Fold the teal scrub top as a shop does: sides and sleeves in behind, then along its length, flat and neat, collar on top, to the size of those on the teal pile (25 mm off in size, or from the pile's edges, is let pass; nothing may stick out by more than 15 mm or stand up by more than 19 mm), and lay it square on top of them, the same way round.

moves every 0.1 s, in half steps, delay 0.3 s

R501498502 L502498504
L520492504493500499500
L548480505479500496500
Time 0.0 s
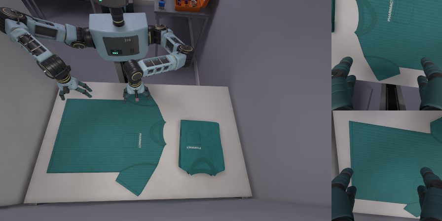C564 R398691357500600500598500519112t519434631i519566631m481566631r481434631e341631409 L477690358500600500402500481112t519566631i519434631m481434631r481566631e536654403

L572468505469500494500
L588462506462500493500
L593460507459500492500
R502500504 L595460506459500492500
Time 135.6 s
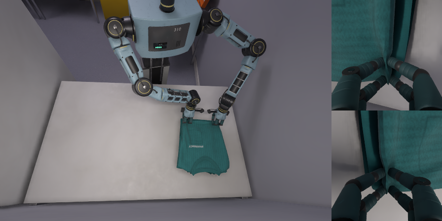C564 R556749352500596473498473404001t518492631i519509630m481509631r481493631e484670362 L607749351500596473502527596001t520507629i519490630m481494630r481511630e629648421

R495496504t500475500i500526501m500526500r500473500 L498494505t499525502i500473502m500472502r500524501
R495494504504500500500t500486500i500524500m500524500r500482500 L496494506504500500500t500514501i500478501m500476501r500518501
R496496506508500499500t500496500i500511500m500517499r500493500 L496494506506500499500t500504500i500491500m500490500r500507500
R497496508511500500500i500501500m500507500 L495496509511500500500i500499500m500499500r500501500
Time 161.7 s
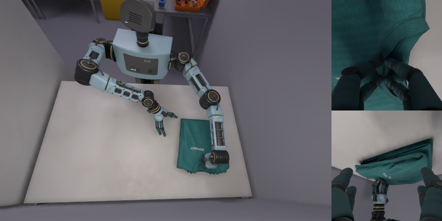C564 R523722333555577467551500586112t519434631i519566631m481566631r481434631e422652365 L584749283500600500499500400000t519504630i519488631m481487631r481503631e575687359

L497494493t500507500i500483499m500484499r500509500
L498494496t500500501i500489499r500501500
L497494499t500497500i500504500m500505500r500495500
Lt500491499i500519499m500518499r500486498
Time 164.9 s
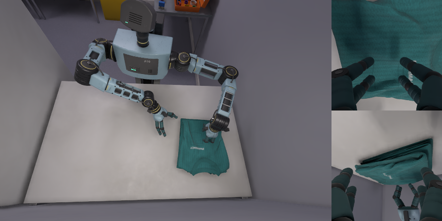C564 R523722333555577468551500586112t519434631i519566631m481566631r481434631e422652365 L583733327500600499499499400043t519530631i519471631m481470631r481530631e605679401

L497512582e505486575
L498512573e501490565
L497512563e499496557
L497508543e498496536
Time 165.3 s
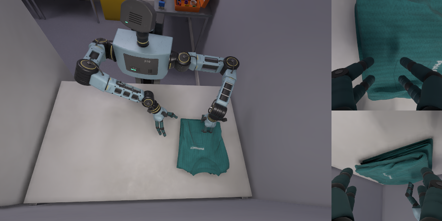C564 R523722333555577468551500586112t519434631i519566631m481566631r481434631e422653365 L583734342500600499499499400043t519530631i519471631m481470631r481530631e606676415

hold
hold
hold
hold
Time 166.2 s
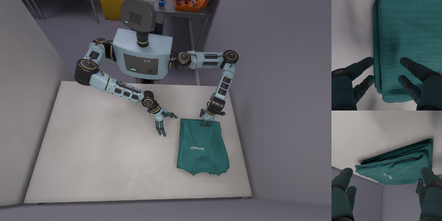C564 R523722333555577468551500586112t519434631i519566631m481566631r481434631e422652365 L583736349500600500499500400043t519530631i519471631m481470631r481530631e606675422

L498550505t500502501i500495501m500496501r500504501
L497544503
L497530503i500492502
hold
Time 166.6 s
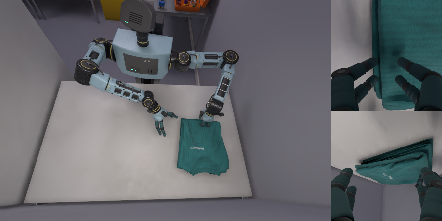C564 R523722333555577467551500586112t519434631i519566631m481566631r481434631e422652365 L583743350500600500499500400027t519524630i519480629m481479629r481521630e606675421

hold
hold
hold
hold
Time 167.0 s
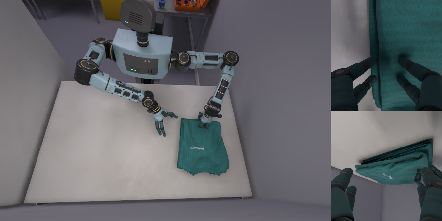C564 R523722333555577468551500586112t519434631i519566631m481566631r481434631e422652365 L582748350500600500499500400038t519527631i519473631m481473631r481527631e606675421

L498502501
L498504501
L499504503
L499502503
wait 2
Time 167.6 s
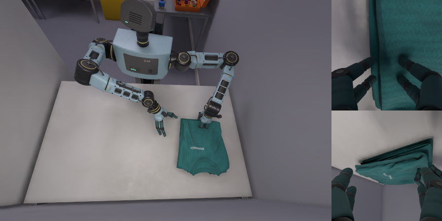C564 R523722333555577467551500586112t519434631i519566631m481566631r481434631e422652365 L582749350500600500499500400038t519527631i519473631m481473631r481527631e606675420

L498502501
L498504501
L499504503
hold
Lt499501501
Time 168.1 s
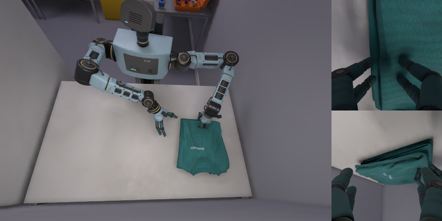C564 R523722333555577467551500586112t519434631i519566631m481566631r481434631e422652365 L582749350500600500499500400038t519527631i519473631m481473631r481527631e606675420

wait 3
L498502501
hold
Lt500501500
hold
hold
Lt501501500
Lt501498500i500502500m500502500r500499500
Lt500495500i500505500m500505500r500496500
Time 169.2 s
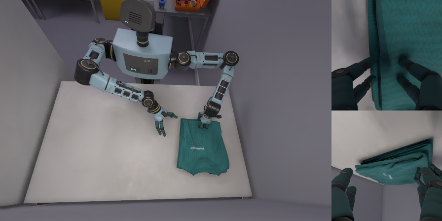C564 R523722333555577467551500586112t519434631i519566631m481566631r481434631e422652365 L582749350500600499499499400038t519527631i519473631m481473631r481527631e606675420

L499500498
Lt500495500i500505500m500505500r500496500
L499502498t500495500i500505500m500505500r500496500
L499502498t500495500i500505500r500496500
Lt500495500i500505500m500504500r500496500
Lt500494500i500505500m500505500r500496500
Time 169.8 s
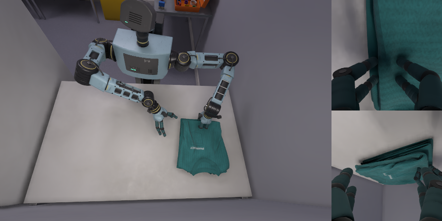C564 R523722333555577468551500586112t519434631i519566631m481566631r481434631e422652365 L582749349500600499499499400028t519523631i519479631m481479631r481523631e606675420

Lt500494500i500505500r500496500
Lt500499499i500505500m500505500r500495500
Li500505500m500505500r500501500
Li500505500m500505500
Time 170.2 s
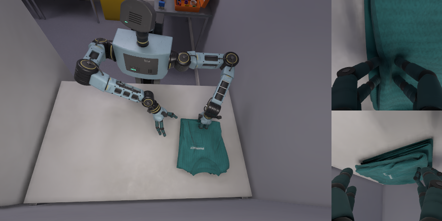C564 R523722333555577467551500586112t519434631i519566631m481566631r481434631e422652365 L582749349500600499499499400019t518519632i519484631m481483631r481520631e606675419

Li500505500m500505500r500502500
Lt500501500i500505500m500505500
Li500506500m500505500
Li500506499m500506499
Li500506499m500506499
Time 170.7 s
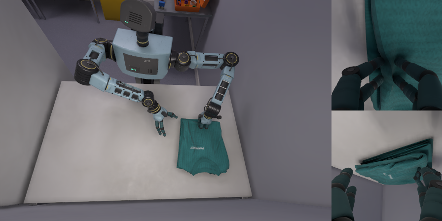C564 R523722333555577467551500586112t519434631i519566631m481566631r481434631e422652365 L583749349500600499499499400015t518521631i519489632m481489631r481520631e606675419

Lt500501500i500507499
Lm500505500
Li500507499m500504500
Lt500501500m500505500
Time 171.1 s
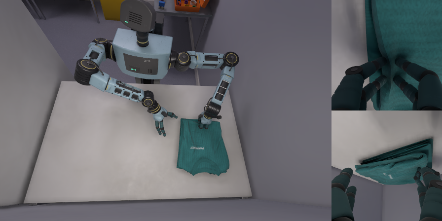C564 R523722333555577467551500586112t519434631i519566631m481566631r481434631e422652365 L583749349500600500499500400012t518522631i519493632m481494631r481520631e606675419

Lt500496499i500509496m500506497r500493498
Lt500484495i500524485m500521486r500476490
Lt500474489i500535472m500532474r500463479
Lt500473487i500536468m500535470r500461475
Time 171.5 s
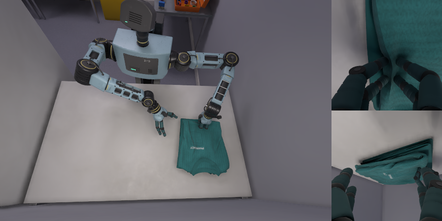C564 R523722333555577467551500586112t519434631i519566631m481566631r481434631e422652365 L583749349500600500499500400010t518523631i519496632m481497631r481520631e606675419

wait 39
L499500503
L499496503
L498490501
L498482501
L497474499
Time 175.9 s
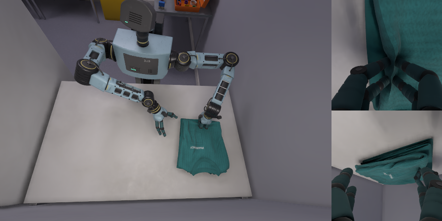C564 R523722333555577467551500586112t519434631i519566631m481566631r481434631e422652365 L583749349500600500499500400003t518519629i519500630m481500630r481516630e606675419

L497464499
L497454499
L498444501
L499436503
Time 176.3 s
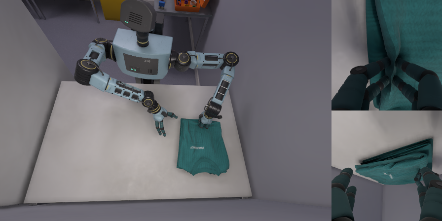C564 R523722333555577468551500586112t519434631i519566631m481566631r481434631e422652365 L583747349500600500499500400002t518519629i519500630m481500630r481516630e606675420

L500436504
L498440505
L499452507e500506504
L498466510
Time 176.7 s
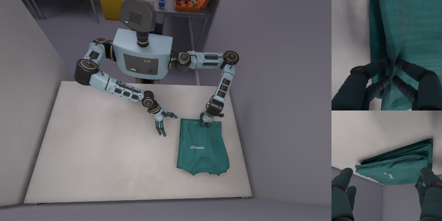C564 R523722333555577468551500586112t519434631i519566631m481566631r481434631e422652365 L583738348500600500499500400002t518519629i519500630m481500630r481516630e606674421

L497478508
hold
hold
L499498503
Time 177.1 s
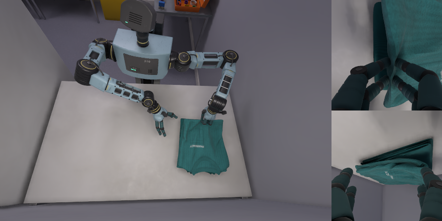C564 R523722333555577468551500586112t519434631i519566631m481566631r481434631e422653365 L583731349500600500499500400002t518519629i519500630m481500630r481516630e606675423

hold
hold
hold
hold
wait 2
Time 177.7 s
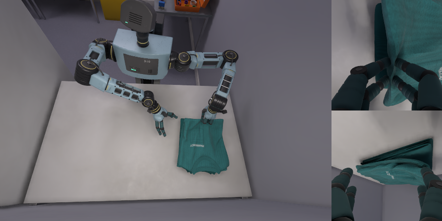C564 R523722333555577468551500586112t519434631i519566631m481566631r481434631e422653365 L583730349500600500499500400002t518519629i519500630m481500630r481516630e606675423

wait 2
L495494513
L493492523
L491488533500498500500
L489486540
L489486540
L491488535500498500500
L494492525
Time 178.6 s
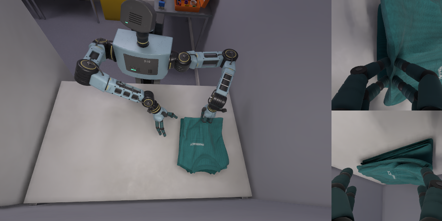C564 R523722333555577468551500586112t519434631i519566631m481566631r481434631e422653365 L582729353500600500499500400002t518519629i519500630m481500630r481516630e605674427

hold
hold
L497498503502500499500
hold
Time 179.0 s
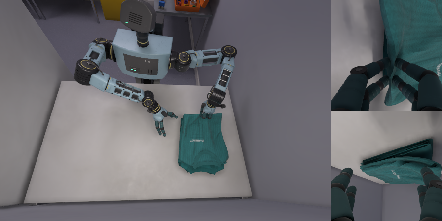C564 R523722333555577468551500586112t519434631i519566631m481566631r481434631e422653365 L581727358500600499500499400002t518519629i519500630m481500630r481516630e605673431

hold
hold
hold
hold
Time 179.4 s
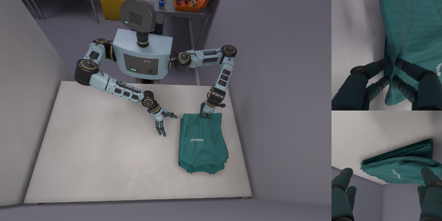C564 R523722333555577468551500586112t519434631i519566631m481566631r481434631e422653365 L580727358500600500500500400002t518519629i519500630m481500630r481516630e605673430

hold
B495497500
B484491500
B472485500
B461479500
B453474501
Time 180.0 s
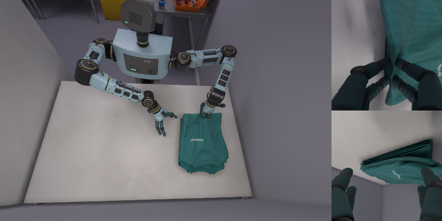C564 R522723334555577468551500586112t519434631i519566631m481566631r481434631e420652368 L580728360500600501500501400002t518519629i519500630m481500630r481516630e603673434

B449472501
B449472500
B452474500
B458477500
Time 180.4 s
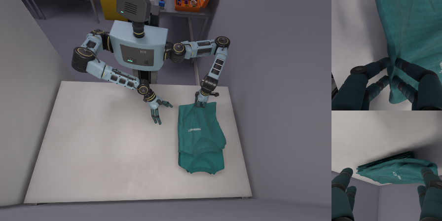C564 R513722357555577467550500586112t519434631i519566631m481566631r481434631e412652388 L570727382500600500500500400002t518519629i519500630m481500630r481516630e595673455

B467482500
B479489500
L501502497500500500500
hold
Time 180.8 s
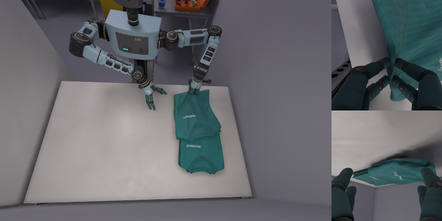C564 R504722377555577467550500586112t519434631i519566631m481566631r481434631e404653408 L562727402500600500500500400002t518519629i519500630m481500630r481516630e587673474

hold
L497498499
hold
hold
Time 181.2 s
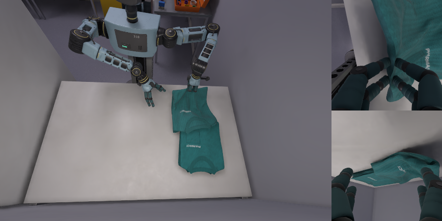C564 R504723377555577468550500586112t519434631i519566631m481566631r481434631e403653410 L562728403500600500500500400002t518519629i519500630m481500630r481516630e586673476

hold
L500500500
hold
hold
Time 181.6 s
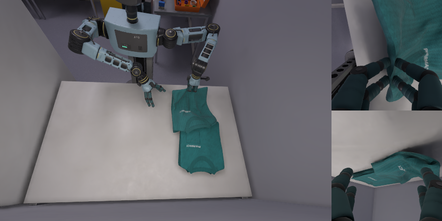C564 R504722378555577467550500586112t519434631i519566631m481566631r481434631e403653410 L561727404500600500500500400002t518519629i519500630m481500630r481516630e586673476

hold
hold
hold
hold
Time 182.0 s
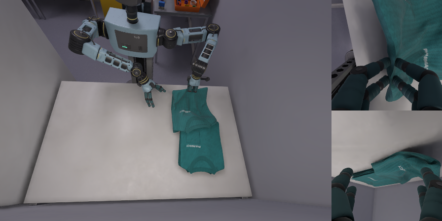C564 R504722378555577468550500586112t519434631i519566631m481566631r481434631e403653410 L562727403500600500500500400002t518519629i519500630m481500630r481516630e586673476

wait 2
R482498499500498500500 L485510505500496500500
R464496494500496500500 L469522509500492500500
R449494488500492500500 L455534511500488500500
R436494485500490500500 L444538512500484500500
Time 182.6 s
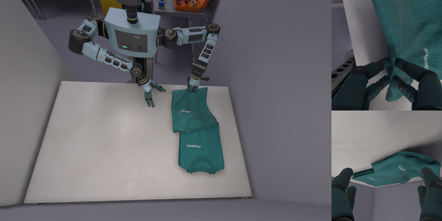C564 R503722378555577468550500586112t519434631i519566631m481566631r481434631e402653410 L561728403500600500501500400002t518519629i519500630m481500630r481516630e586673476

R428492482500490500500 L437538511500478500500
R424492481500490500500 L431536507498472501500
R419492479500490500500e422516511 L426532502498466501500
R414492479500488500500e419520514 L422528498500462500500
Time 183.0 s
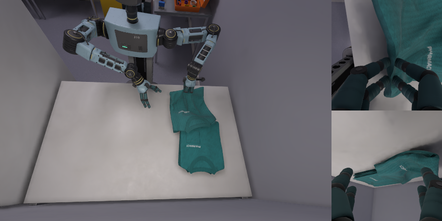C564 R494721375557577470546500589112t519434631i519566631m481566631r481434631e393654410 L553734405500600500509500400002t518519629i519500630m481500630r481516630e586673473

R408492475500486500500e416528518 L419524495500458500500
R403492475500486500500e416532522 L415522492500454500500
R398490473500486500500e417536526 L412520489498452501500
R396490474500486500500e423540528 L409518488499450503500
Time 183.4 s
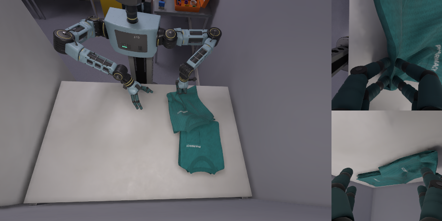C564 R481720371559577474540500592112t519434631i519566631m481566631r481434631e379657412 L541739404501600500529500404002t517519629i519500630m481500630r481516630e587675464

R396490472500486500500e428542530 L407516487499450503500
R394490473500484500500e432538535 L404516486501450502500
R393490471500484500500 L402516482500452500500
R394490473500484500500 L400514481500454500500
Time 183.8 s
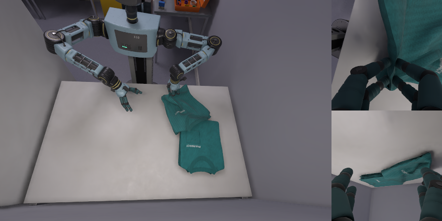C564 R465719367561577479533500594112t519434631i519566631m481566631r481434631e366663417 L527742402500600500553500415002t517519629i519501630m481500630r481516630e586679450

R394490473500484500500 L399514480500454500500
R396490472500486500500 L399512480498456501500e437530394
R396490474500486500500 L401512479498458501500e433530403
R399490475500486500500 L403510475498460501500e430524411
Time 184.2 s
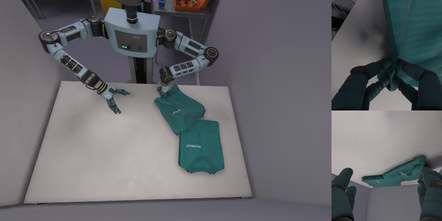C564 R447717362562576484525500597112t519434631i519566631m481566631r481434631e357669422 L511745399501600500573500432002t517519629i519501629m481500630r481516630e580686431

R403490475500486500500 L403512475499462503500i500534470
R408490475500486500500 L403512473499466503500
R412490476500488500500e495504504 L404512473499468503500
R418492478498488501500 L406512472500468500500
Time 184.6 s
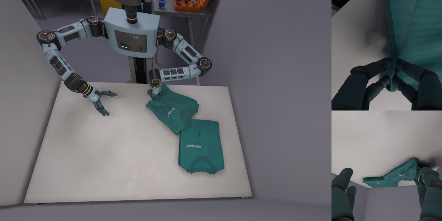C564 R431716357564576489517500599112t519434631i519566631m481566631r481434631e352672426 L495747394501600500587499451002t517519629i519501629m481500630r481516630e568690416

R424492481498490501500 L408512471500470500500
R429492484500490500500 L411512472498472501500
R436492485500490500500 L413512473498476501500
R446494487 L419512475499478503500
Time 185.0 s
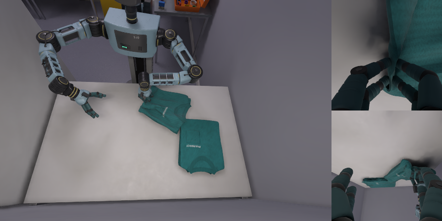C564 R417715353564576493510500599112t519434631i519566631m481566631r481434631e351673427 L480750389501600501594499467002t517519629i519501629m481500630r481516630e554694405

R465496491 L422514473499480503500
R483498497501498502500 L425514474499482503500
L426516476498484501500
L431516478498486501500
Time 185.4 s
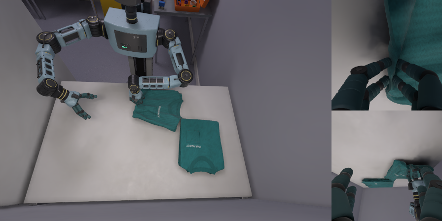C564 R408714350565576496506500600112t519434631i519566631m481566631r481434631e351674427 L466752384501600501598500479001t517519629i519501629m481500630r481516630e541697399

L436516480498488501500
R502498504 L441516480498490501500
L449514483
L456512485499496503500
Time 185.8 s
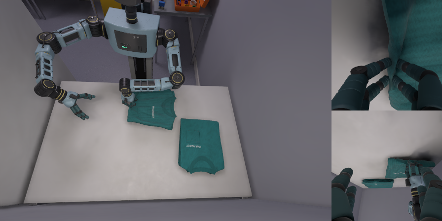C564 R407714350564576497505500600112t519434631i519566631m481566631r481434631e352674426 L455755380501600501599499487001t517519629i519501629m481500630r481516630e529699397

L470508492
hold
L496500500498498501500
hold
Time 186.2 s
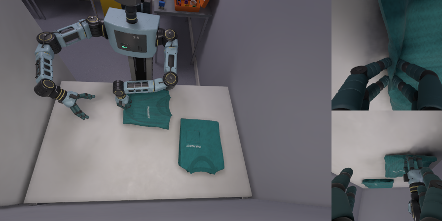C564 R407714350564576497505500600112t519434631i519566631m481566631r481434631e352674426 L447757377500600500599500490001t517519629i519501629m481500630r481516630e521700396

hold
hold
hold
hold
